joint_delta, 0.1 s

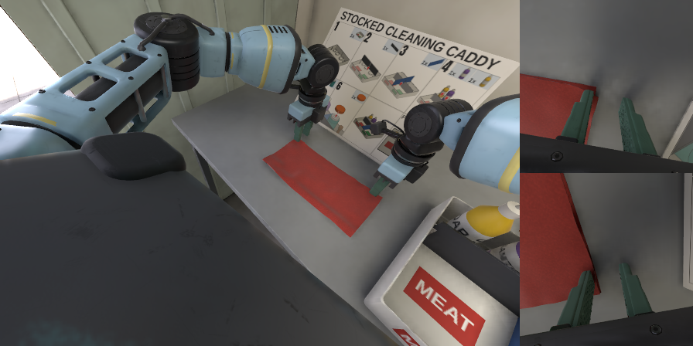R joints 128 0 -123 63 117 -67 153, 583 -10 837, -2 -1 -100, 99 -14 -2, 30. L joints 119 33 -104 72 95 -78 -61, 615 246 839, -1 1 -100, 99 -16 -1, 30. Torso joints 387. Base. Head 40 54. Camera 178 47 1279, 44 38 -81, 65 -76 0

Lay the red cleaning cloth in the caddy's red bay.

R499499500498499501500500 L500500500500498501501500 B500500500
